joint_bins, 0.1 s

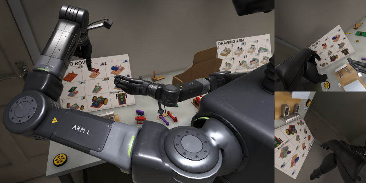R joints 59 18 -82 112 -26 -64 -9, 521 58 248, 98 -20 2, 20 98 2, 96, tips 15 -12 123, 21 106 124, 4 106 125, -13 107 122, -28 104 102. L joints 94 42 -63 87 72 -87 26, 568 212 360, 0 2 -100, -96 27 0, 37, tips 15 -11 124, 15 -83 125, 6 -43 74, -10 -40 66, -21 -39 59. Torso joints 325. Base. Camera -94 386 667, 70 -42 -57, -54 -84 -4

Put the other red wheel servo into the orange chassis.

131 121 122 126 138 110 143 255 128 128 128 128 128 128 128 128 128 128 128 128 128 128 128 128 128 128 128 128 128 128 100 128 128 128 128 128 128 128 128 128 128 128 128 128 128 128 128 128 128 128
